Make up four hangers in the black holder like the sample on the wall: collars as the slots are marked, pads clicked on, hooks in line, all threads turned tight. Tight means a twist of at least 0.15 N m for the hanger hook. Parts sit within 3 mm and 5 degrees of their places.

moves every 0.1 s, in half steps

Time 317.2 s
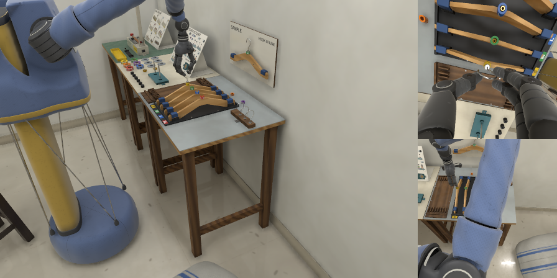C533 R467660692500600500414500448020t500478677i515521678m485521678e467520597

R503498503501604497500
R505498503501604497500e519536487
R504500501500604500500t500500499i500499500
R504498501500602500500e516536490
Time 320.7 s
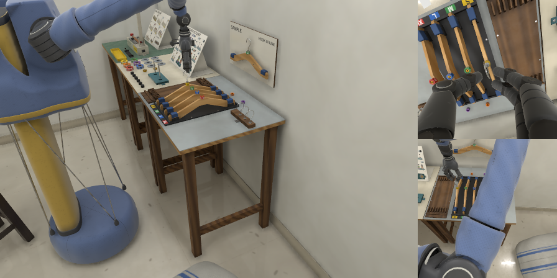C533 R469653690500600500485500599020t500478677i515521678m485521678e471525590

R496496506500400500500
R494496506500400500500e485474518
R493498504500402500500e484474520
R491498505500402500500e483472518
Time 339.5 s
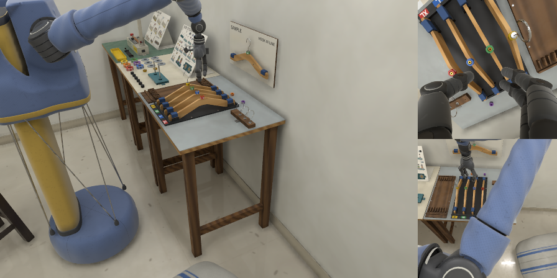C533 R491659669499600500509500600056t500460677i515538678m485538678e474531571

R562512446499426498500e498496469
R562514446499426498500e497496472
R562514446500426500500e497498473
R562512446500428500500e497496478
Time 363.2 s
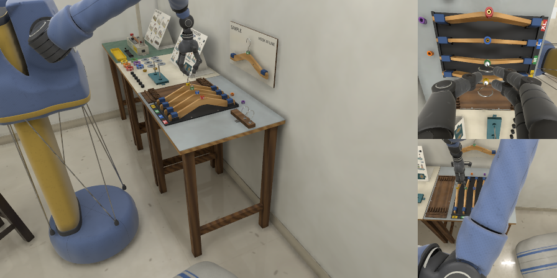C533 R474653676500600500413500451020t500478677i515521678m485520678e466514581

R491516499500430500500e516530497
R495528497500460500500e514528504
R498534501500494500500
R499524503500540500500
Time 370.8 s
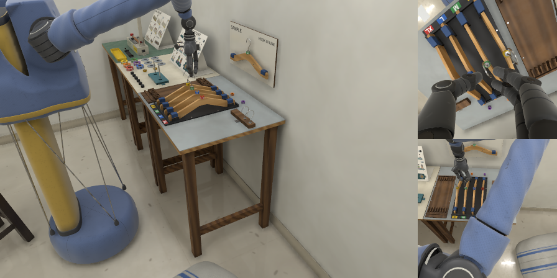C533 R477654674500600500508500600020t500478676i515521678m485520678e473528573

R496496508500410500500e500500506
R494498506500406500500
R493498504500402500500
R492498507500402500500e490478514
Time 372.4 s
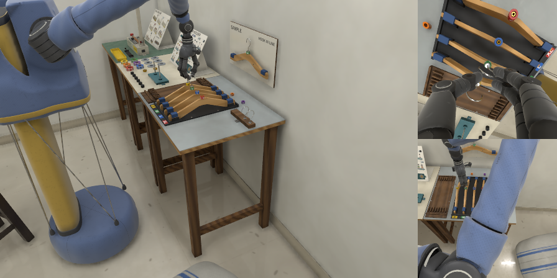C533 R473660676500600500432500427020t500478676i515521678m485520678e469520581

R501508504499582498500e517534494
R505500503499598498500e515532493
R505498503499600498500
R503498503502600499500e514534485
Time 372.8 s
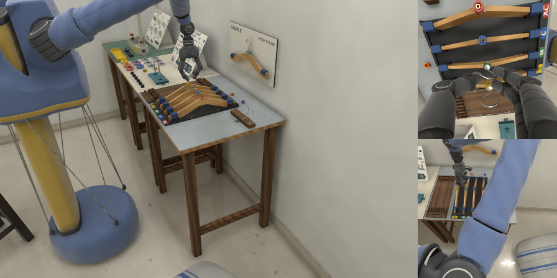C533 R475661676500600500401500485020t500478676i515521678m485520678e472527579

R505498503502602499500
R504498501499600498500
R503498497497602499500e512530492
R501498497500600500500
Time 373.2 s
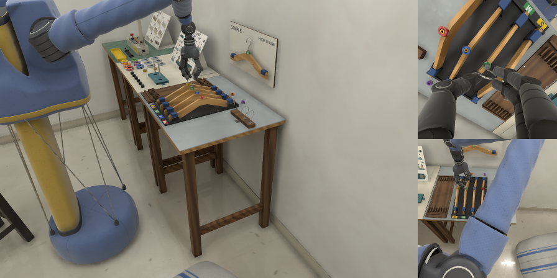C533 R476661676500600500418500557020t500478676i515521678m485520678e475533576

R501498497500596500500e505514490
R501498496499592498500e503506495
R498498494499592498500
R498498494500594500500e508526487
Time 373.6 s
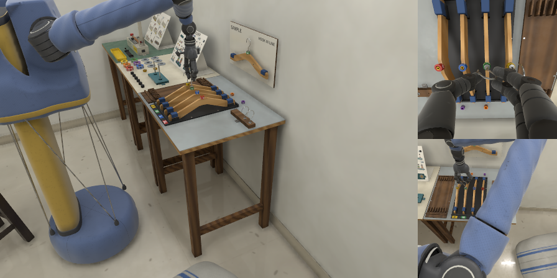C533 R477661675500600500474500597020t500478676i515521678m485520678e476536574

R498500494500596500500
R496496495499596498500t500500501
R494498494499596498500e508526487
R492498496500582500500e504510492
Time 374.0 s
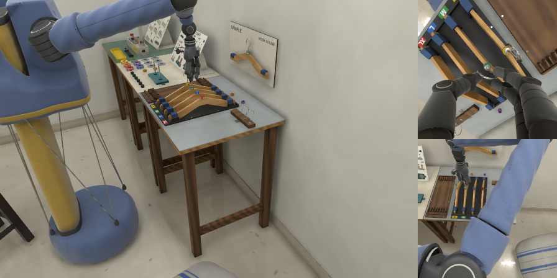C533 R477661673500600500543500590020t500478677i515521678m485520678e477541571

R493498498500558500500e496486501
R496496499500538500500t500499500e494480502
R496496499500532500500
R496498499500532500500
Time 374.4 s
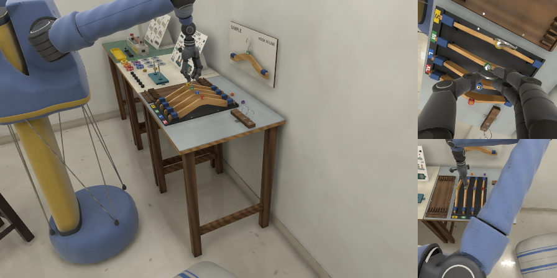C533 R476661673500600500571500570020t500478677i515521678m485520678e477538572

R497498499500532500500t500500499i500499500
R496496499500526500500
hold
R496498501499504498500
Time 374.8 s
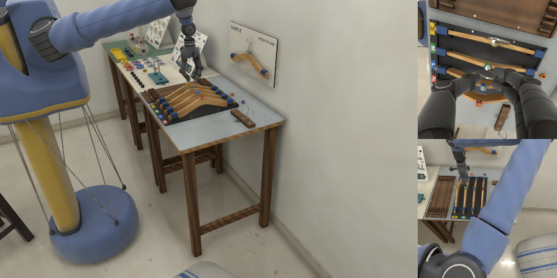C533 R476661672499600500582501557020t500478676i515521678m485520678e477540571

hold
hold
Rt500491500i500509500m500509500
Rt500480499i500520499m500518500
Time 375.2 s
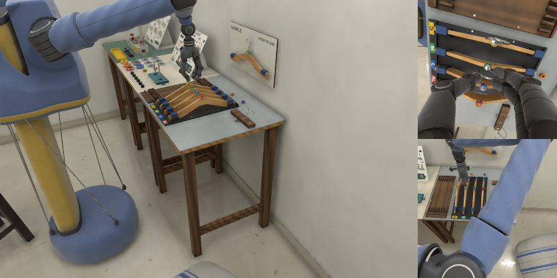C533 R476662672500600500582500557024t500476676i515522678m485522678e477540571

Rt500477499i500523499
Rt500488500i500513500
Rt500499500i500502500m500504500
Rt500504501
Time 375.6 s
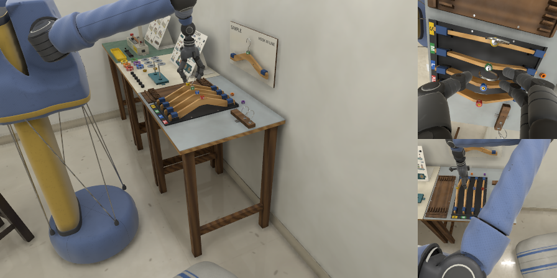C533 R476662672500600500583500556060t500457676i515541678m485538678e477540571

Ri500497500
hold
R498482501e497490497
R498456501e491474492
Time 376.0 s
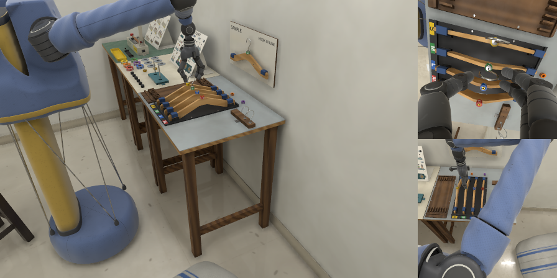C533 R476661672500600500583500556056t500460677i515539678m485538678e477539571

R508450493500488500500e490472484
R528470476500464500500e493482473
R546496461500444500500e496494463
R556508454501434502500e497498461
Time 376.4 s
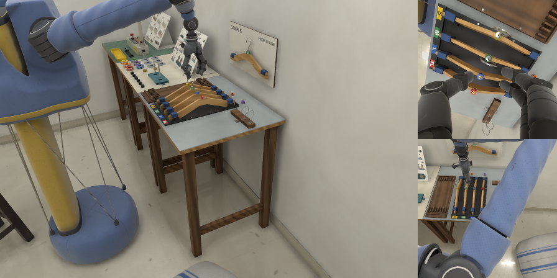C533 R482655668500600500567500574056t500460677i515539678m485538678e475534565

R559512451498428501500e497496465
R561512450500426500500e497498465
R559514449500426500500e497500465
R559512449499426498500e496498470
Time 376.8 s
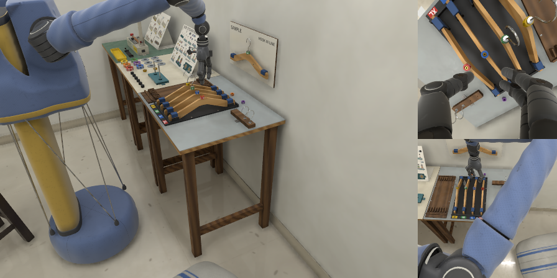C533 R496658657499600500519500598056t500460677i515539678m485538678e474532558

R559512449499428498500e496498474
R559514451500426500500e495496479
R559514451500426500500
R563512449499426498500
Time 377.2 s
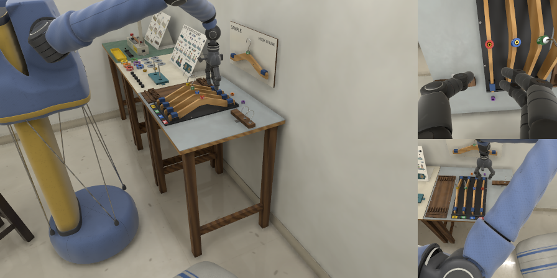C533 R509662645499600500465499594056t500460677i515539678m485538678e473531552

R561512448499426498500
R559514449499428498500e497496492
R559514451500428500500e499498496
R556512454500428500500e506522485
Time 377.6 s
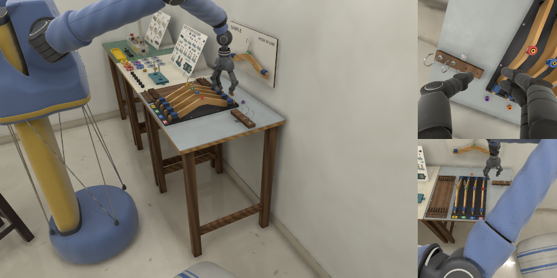C533 R522665634499600500421499562056t500460677i515539678m485538678e472530550

R558512453499428498500e507526483
R557514451499430498500e506524487
R556512454499432498500e509538482
R553514457499436498500e515562474
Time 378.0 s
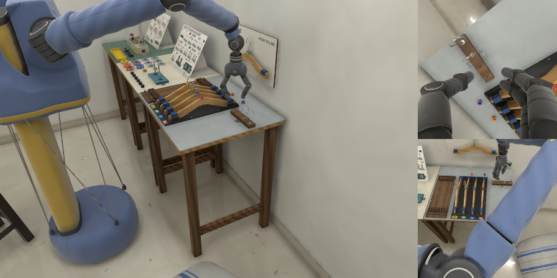C533 R535669623499600500401499514056t500460677i515539678m485538678e473536545

R546514461499442498500e515566476
R536516469500454500500e511554484
R521514482500470500500e508540493
R508506493499486498500e506526498
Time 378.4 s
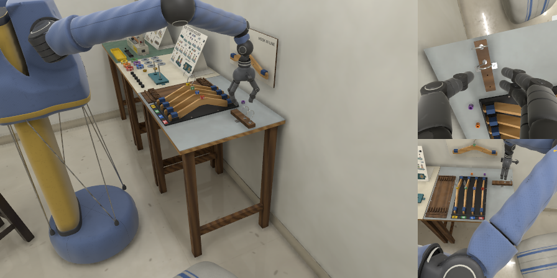C533 R544673616499600500402499480056t500460677i515539678m485538678e475546541

hold
hold
hold
R500514500
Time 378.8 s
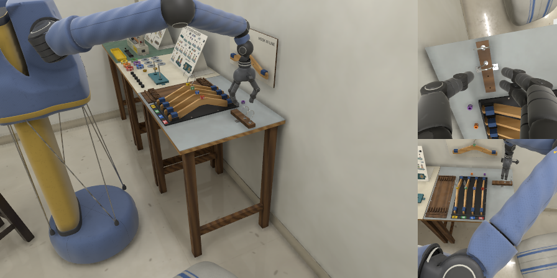C533 R544673616500600500402500478056t500460677i515539678m485538678e475547541

R505528503
R503536503e511540509
R499532504e510548499
R496530499e508542497
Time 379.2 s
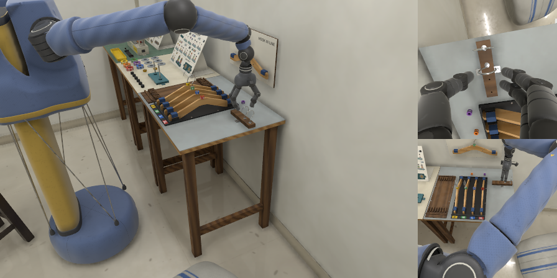C533 R545680617500600500402500478056t500460677i515539678m485538678e477553541

R496524499e505528503
Re504516505
R499500503
hold
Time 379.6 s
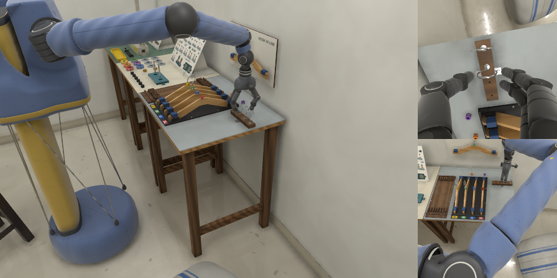C533 R545684616500600500402500478056t500460677i515539678m485538678e477556541

hold
hold
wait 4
R499494498t500509500i500492500m500492500
R499494498500498500500t500502500i500499500m500499500
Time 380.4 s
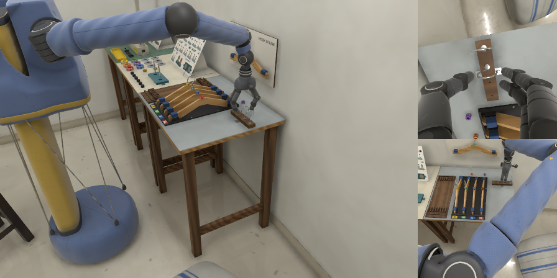C533 R545684616500600500402500478052t500462677i515537678m485537678e477556541

Rt500505499i500497500m500496500
Rt500505500i500496500m500495500
Rt500505500m500495500
Rt500504500i500496500m500495500
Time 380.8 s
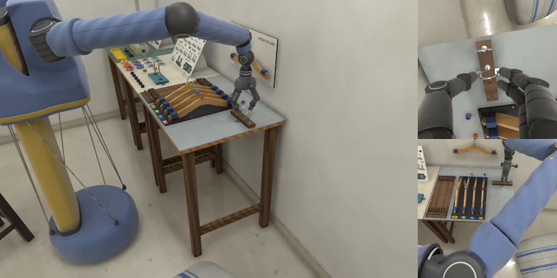C533 R545684616500600500403500477041t500468677i515533678m485531678e477556541

Rt500501500i500499500m500499500
Rt500504499i500497499m500498499
hold
Rt500505498i500496499m500498499
Rt500504499i500495499
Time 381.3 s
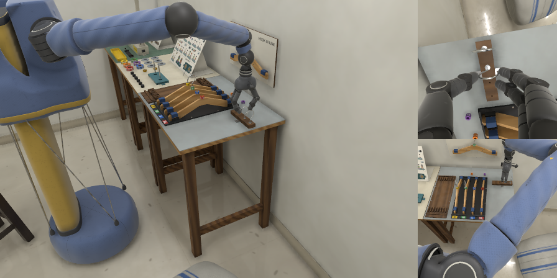C533 R545684616500600500403500477038t500470676i515533678m485527677e477556541

Rm500499500
hold
R498488501
R498478501
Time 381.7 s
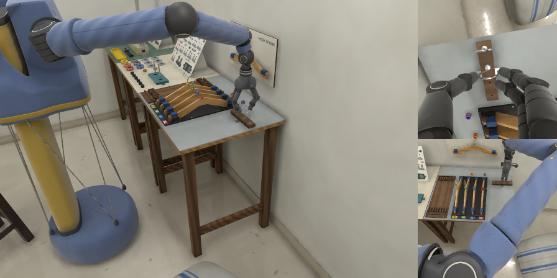C533 R546683616500600500403500477037t500470676i515533678m485527677e477556541

R498474501
R494474502
R479472511
R462468525500502500500
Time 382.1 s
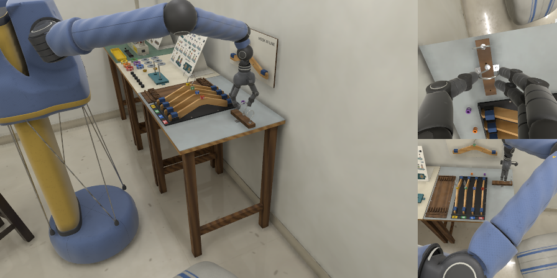C533 R543677618500600500403500477037t500470676i515533678m485527677e476553540

R442462541500504500500
R426458550498506501500
R416456558498506501500e497476511
R413458561500506500500
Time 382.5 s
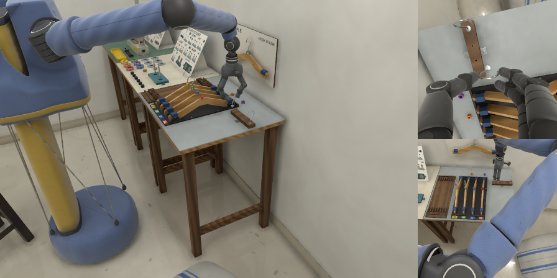C533 R528669629501600500402501481037t500470676i515533678m485527677e475548540

R411456561501506502500
R410456560501506502500
R411456561501506502500
R409458562499506503500e498462539
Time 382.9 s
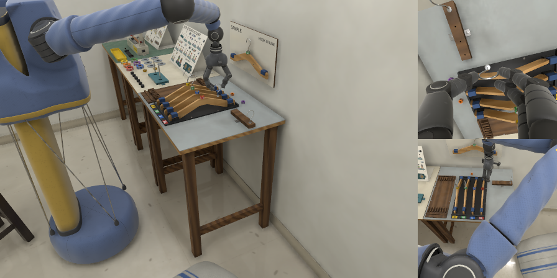C533 R509660642501600500401501486037t500470676i515533678m485527677e475544543

R410458564499506503500e493442549
R410456564499506503500e492448547
R414460558501506502500
R421466554501504502500
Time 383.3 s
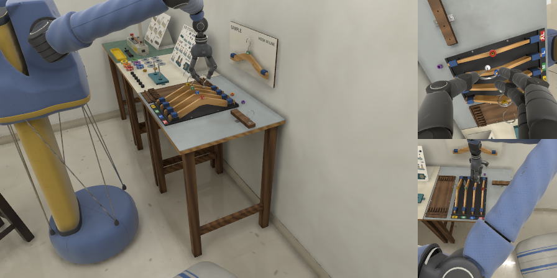C533 R491652655501600500400501490037t500470676i515533678m485527677e473533552

R437476544501504502500
R454488532
R476496516
R489498506
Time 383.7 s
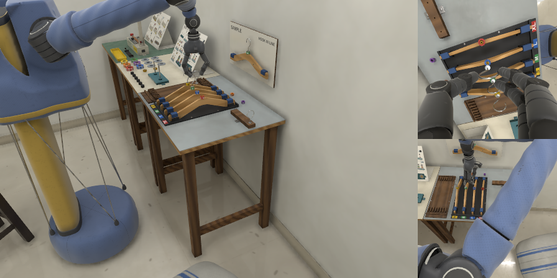C533 R483650660500600500400500492037t500470676i515533678m485527677e474532558

hold
hold
R500512500499502504500
R501526502499504509500
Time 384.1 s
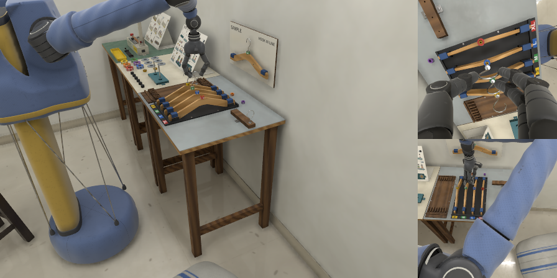C533 R483652660498600500400498493037t500470676i515533678m485527677e474533558

R501530502499504509500e509522508
R501524502
R498518501
R496514499500500500500
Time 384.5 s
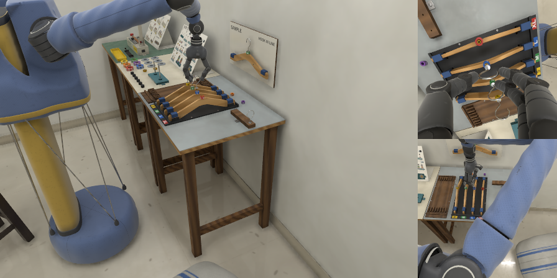C533 R484658660494600499400494494037t500470676i515533678m485527677e476537559

R496510499
R498506501
R499504503
R496504501
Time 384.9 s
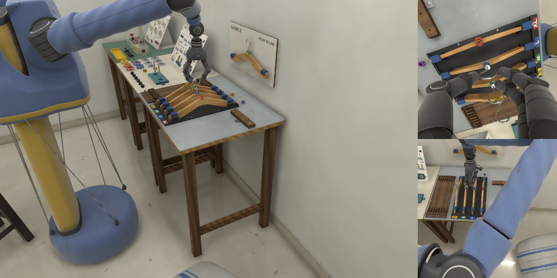C533 R484660660494600499400494494037t500470676i515533678m485527677e476538559

R496504501
hold
R498500501
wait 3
Rt500501500i500497500
Rt500499500i500499500
Rt500498500i500501500m500502500
Rt500497500i500503500m500503500
hold
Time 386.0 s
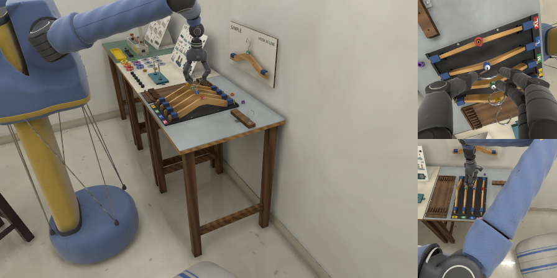C533 R484661660494600499400494494042t500468676i515535678m485529677e476539560

R496496501
R496488501t500498500i500499500m500503501
R496476501i500498500m500503501
R494466500501492496500m500503501
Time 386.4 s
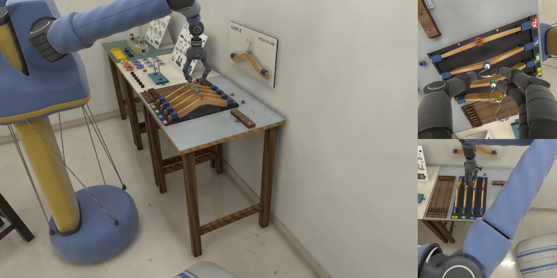C533 R484658660495600499400495494045t500465676i515535678m485532678e476538559

R489460499501480491500
R489466499501478491500i500499500
R494480502m500501500
R496496501499496498500
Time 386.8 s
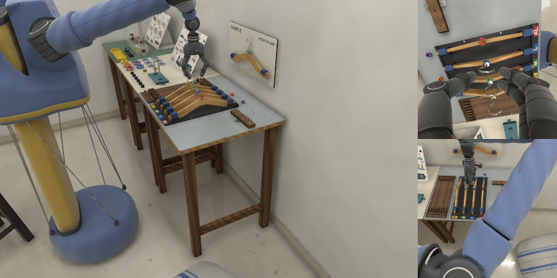C533 R482652660500600500402500482046t500465676i515534678m485533678e474533558

hold
hold
R496496501
hold
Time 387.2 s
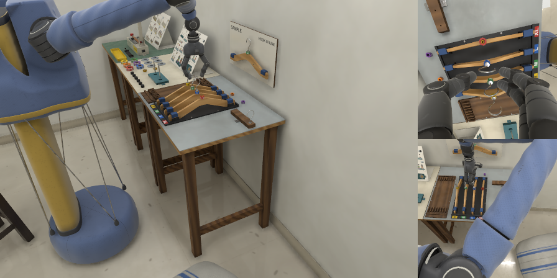C533 R482652660500600500402500482046t500465676i515534678m485533678e474533558

hold
R497496503
hold
hold
hold
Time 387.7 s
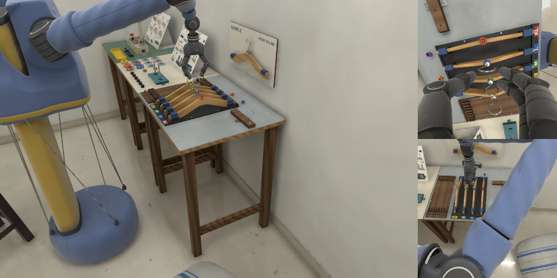C533 R482652660500600500402500482046t500465676i515534678m485533678e474533558

R496498499500492500500t500508500i500491500m500491500e499498498
R496498499500482500500t500512500i500488500m500488500e498496501
R496496501500478500500t500508500i500493500m500493500
R496496501500478500500t500506498i500494498m500495498
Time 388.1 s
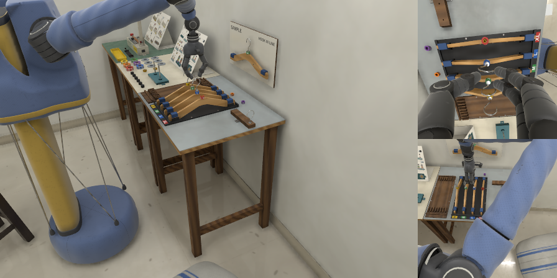C533 R482652660500600500405500470026t500475676i515524678m485524678e474532558

R496496499500478500500t500502500i500497500m500497500
R496498499500478500500t500506499i500495499m500495499
R496498501500478500500t500513496i500490497m500490497
R494500502500476500500t500500501i500500501m500500501
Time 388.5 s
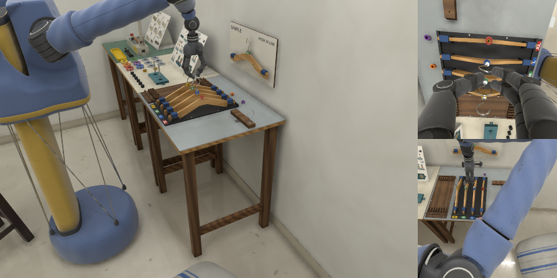C533 R482652660500600500411500454009t500485674i515516676m485516676e473531558

R494506500500460500500e499496503
R493516498500446500500i500504502m500504502
R494528500500462500500
R496534501500494500500
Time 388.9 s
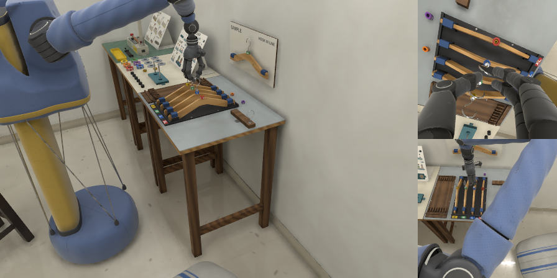C533 R481657660500600500427500431019t500479677i515520678m485520678e474531560

R501524502500540500500
R503508503502580499500e508526493
R503500503501598497500e508524491
R503498503499600498500
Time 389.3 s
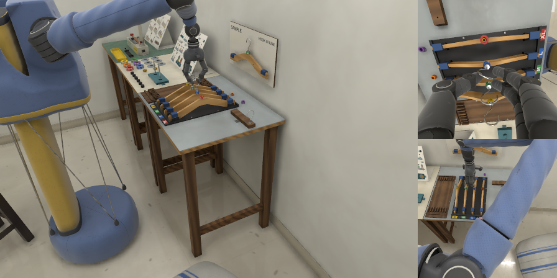C533 R482660660500600500402500482019t500478677i515520678m485520678e475536559

R504498501500600500500e507526496
R504498501500600500500
R502498499499600498500
R502498499499600498500i500501500e506524494
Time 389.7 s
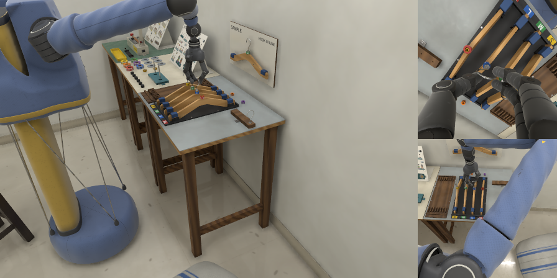C533 R484660660500600500416500554020t500478677i515520678m485520678e477541558

R503498497499600498500
R501498496500598500500
R500498494500598500500e504522488
R498498494500598500500
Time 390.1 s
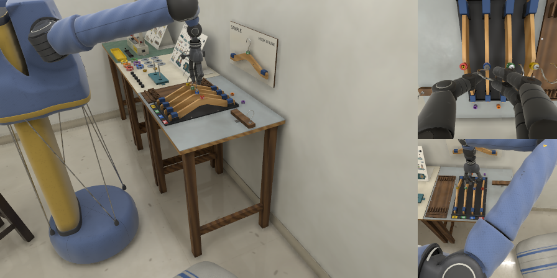C533 R485660659500600500473500596020t500478677i515521678m485520678e478545556

R496496495499598498500
R496498495499596498500e504520492
R496498495500596500500t500499500i500499500
R494498496500594500500e499502492
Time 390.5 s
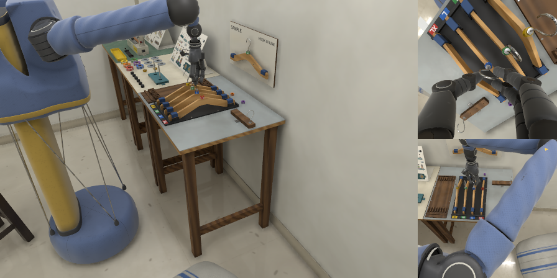C533 R484660657499600500543500590020t500478677i515521678m485520678e478549554

R494498496499592498500e496484495
R493494498499586498500e497486497
R496490499500536500500e492466501
R500484500500474500500e480424511
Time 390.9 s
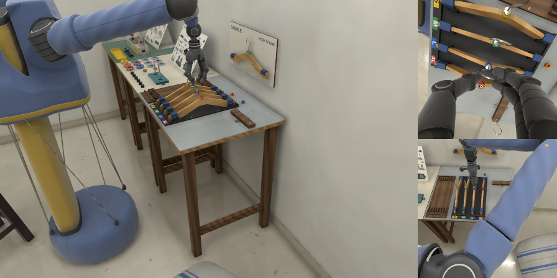C533 R484659657500600500575500566020t500477677i515520678m485520678e477544554

R499466504500446500500e477420514
R499454504500444500500e482444504
R501464504500432500500e488468502
R502484506501416502500e492478507
